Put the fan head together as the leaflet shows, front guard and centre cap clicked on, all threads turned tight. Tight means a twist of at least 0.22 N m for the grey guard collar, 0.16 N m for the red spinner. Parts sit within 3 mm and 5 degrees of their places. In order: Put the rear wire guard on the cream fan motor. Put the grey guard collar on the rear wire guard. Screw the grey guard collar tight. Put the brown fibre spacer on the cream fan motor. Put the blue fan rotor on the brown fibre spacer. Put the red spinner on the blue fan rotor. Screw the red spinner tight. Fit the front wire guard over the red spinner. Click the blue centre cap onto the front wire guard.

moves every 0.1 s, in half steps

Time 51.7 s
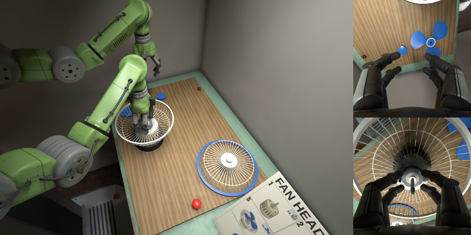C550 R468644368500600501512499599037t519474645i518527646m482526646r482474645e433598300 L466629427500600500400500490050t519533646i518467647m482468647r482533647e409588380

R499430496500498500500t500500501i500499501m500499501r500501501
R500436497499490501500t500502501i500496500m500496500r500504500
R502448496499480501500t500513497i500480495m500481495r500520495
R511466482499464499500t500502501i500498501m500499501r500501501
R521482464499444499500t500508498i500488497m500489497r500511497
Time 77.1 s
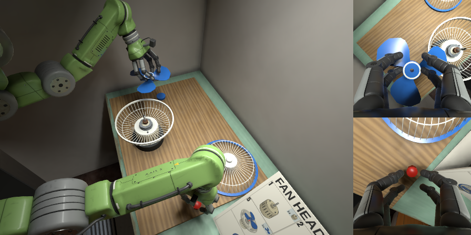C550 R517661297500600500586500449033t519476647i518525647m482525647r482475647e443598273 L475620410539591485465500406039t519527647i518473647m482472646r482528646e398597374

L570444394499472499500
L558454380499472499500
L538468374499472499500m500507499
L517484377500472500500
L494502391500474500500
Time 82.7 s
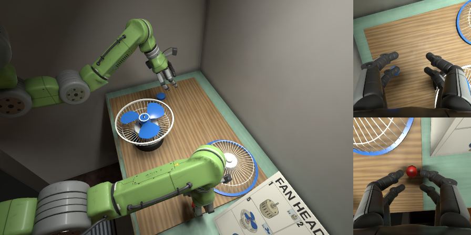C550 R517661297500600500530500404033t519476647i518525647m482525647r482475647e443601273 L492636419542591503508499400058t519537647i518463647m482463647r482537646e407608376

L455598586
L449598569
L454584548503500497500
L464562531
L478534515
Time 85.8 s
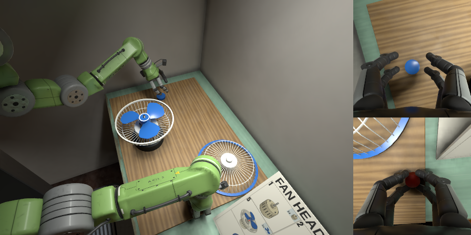C550 R517673297500600500530500404011t518487647i518514647m482515647r482489647e443605273 L481659436544590504509500400058t519537647i518463647m482463647r482537646e401615379

Rm500488495r500511495
R499492499t500506497i500491496m500491496r500508496
R499484499i500492497m500493497r500507497
R499474499
R497464500r500508497
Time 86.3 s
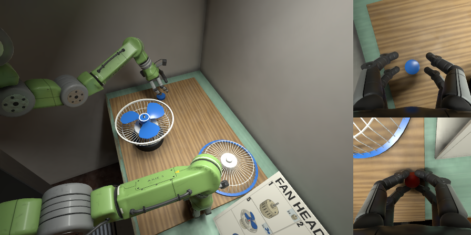C550 R517671297500600500530500405009t519488646i518513646m482512646r482490646e443604273 L481659436544590504509500400058t519537647i518463647m482463647r482537646e401615379

R499460499
R499460499
R499474499
hold
hold
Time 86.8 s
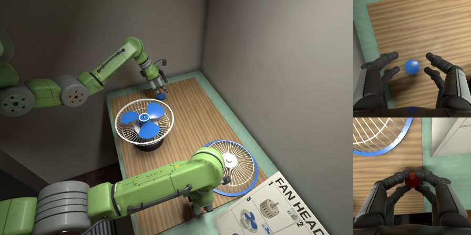C550 R517663297500600500530500404009t519488646i518513646m482512646r482490646e443602273 L481659436544590504509500400058t519537647i518463647m482463647r482537646e401615379

hold
R496482523500494500500e504502507 Le501498501
R493462548500488500500e508496517
R490444575500480500500
R490434589500474500500
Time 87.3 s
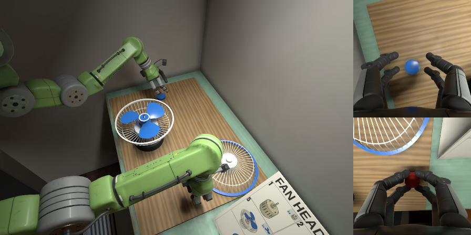C550 R516657306500600500537500407009t519488646i518513646m482512646r482490646e444600276 L481659436544590504509500400058t519537647i518463647m482463647r482537646e401615379

R488426599500472500500e524474543 Le501498501
R487426600500472500500
R482426601500472500500
R474428601501470501500t499507497i501491496m501492497r501509496
R458438599503468500500m501492497r501509496
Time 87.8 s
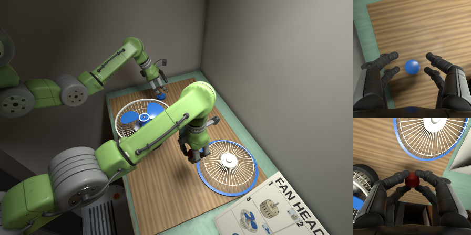C550 R513640329500600499557499418009t519488646i518513646m482512646r482490646e450591289 L481659436544590504509500400058t519537647i518463647m482463647r482537646e401614379

R441448596503468500500m501492497r501509496
R423462588501468501500i501490496m501491497r501509496
R409472579500468500500
R396486570500468500500t499508497i501489496m501490496r501511496
R392494563501470501500i501488496m501489496r501511496
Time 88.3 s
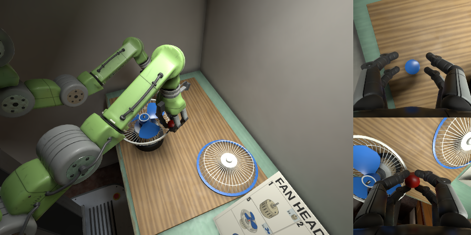C550 R492630354501600499580499440009t519488646i518513646m482512646r482490646e443585297 L481659437544590504509500400058t519537647i518463647m482463647r482537646e401614379

R392498557501472501500i501488496m501489496r501511496
R396498553501474501500i501488496m501489496r501511496
R415500544501478501500i501488495m501489496r501511495
R437500532501482501500
R464500517
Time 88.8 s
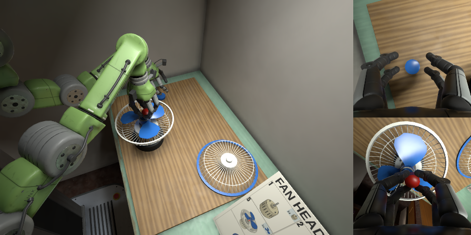C550 R470630367501600500590499457009t519488646i518513646m482512646r482490646e434586301 L481659437544590504509500400058t519537647i518463647m482463647r482537646e401614379

hold
hold
hold
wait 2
R499498496
hold
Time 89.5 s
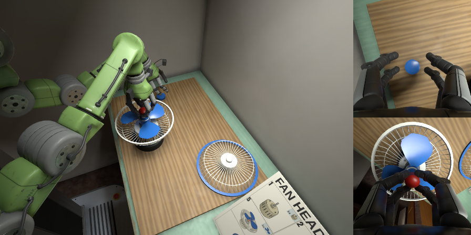C550 R467630368500600500591500459009t519488646i518513646m482512646r482490646e434586301 L481659437544590504509500400058t519537647i518463647m482463647r482537646e401614379

hold
hold
R499510496
R497520497
R497522497i501488495m501489496r501511495
R499514499i501488495m501489496r501511495
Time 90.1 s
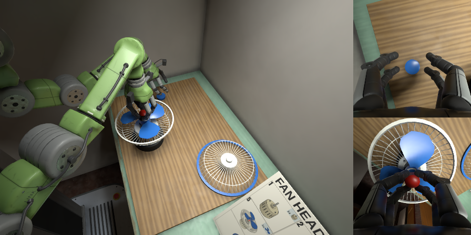C550 R467633368500600500591500459009t519488646i518513646m482512646r482490646e434588301 L481659437544590504509500400058t519537647i518463647m482463647r482537646e401614379

R500512497i501488495m501489496r501511495
R499512496500504500500i501488495m501489496r501511495
R500506497500522500500i501488495m501489496r501511495
R499504496500548500500t499509496i501488495m501489496r501510496
R499504496500582500500i501488495m501489496r501510496
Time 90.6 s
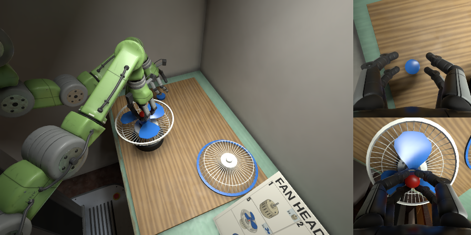C550 R467635368500600500584500446009t519488646i518513646m482512646r482491646e434590301 L481659437544590504509500400058t519537647i518463647m482463647r482537646e401614379

R500504497500606500500i501488495m501489496r501510496
R500504497500618500500i501488495m501489496r501510496
R500502497500620500500i501489496m501489496r501510496
R500504497500622500500i501489496m501489496r501510496e503508503
R502504496500622500500i501489496m501489496r501510496e500496500 Le501506501
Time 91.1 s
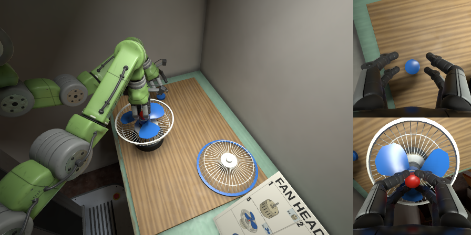C550 R467635368500600500490500401008t519488646i518513646m482512646r482491646e434595302 L481659436544590504509500400058t519537647i518463647m482463647r482537646e401614379

R500504494500622500500i501488495m501489496r501510496
R500504494500620500500i501488495m502489496r502510496e501506501
R502504496499620501500i502489496m502489496r502510496e501500501
R500504494499622501500i502489496m502489496r502510496e501498501
R500504494500622500500i502489496m502489496r502510496e501502501
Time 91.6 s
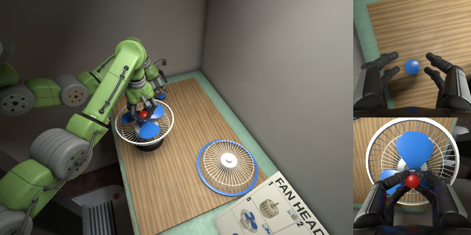C550 R468635368500600500408500460008t519488646i518512646m482512646r482491646e434594302 L481659437544590504509500400058t519537647i518463647m482463647r482537646e401615379

R500504494500622500500i502489495m502489496r502510496
R500504494500622500500i502489495m502489496r502510496e503506503
R500504494499622501500i502489495m502489496r502510496e500498500 Le501504501
R500504494499620501500i502488496m502489496r502510496e500494500
R500504494500620500500i502488496m502489496r502510496e500502500
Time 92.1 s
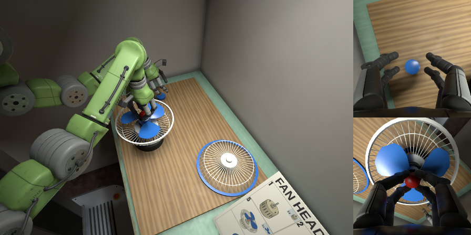C550 R468635368500600500414500551008t519488646i518513646m482513646r482491646e434594302 L481659436544590504509500400058t519537647i518463647m482463647r482537646e401615379

R497502494500620500500i502488496m502489496r502510496e499502499
R497504494500622500500i502488495m502489496r502510496e500502500
R499504496500622500500i502488495m502489495r502510496e500502500
R497504494500622500500i502488495m502489495r502510496e501502501
R499504496501622501500i502488495m502489496r502510496e501502501
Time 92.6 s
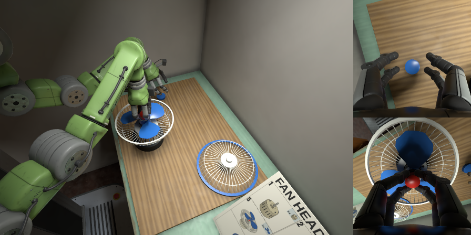C550 R468635368501600500513500599008t519488646i518513646m482513646r482491646e434595302 L481659436544590504509500400058t519537647i518463647m482463647r482537646e401615379

R499504496501622501500i502488495m502488496r502509496e501502501
R499502496500620500500i502488495m502488496r502509496e500502500
R499504496500616500500i502488495m502488496r502509496
R499504496500598500500i502488495m502488495r502509496
R499502496501574501500i502488495m502489496r502509496
